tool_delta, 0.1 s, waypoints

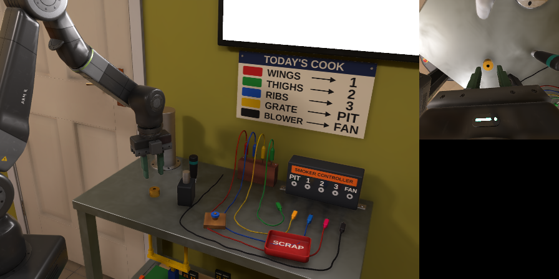R -161 522 1000, 2 100 2, 87 -3 49, 35. Camera 596, 1 38 92, 100 -1 0

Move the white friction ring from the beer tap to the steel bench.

R519506456493504522496
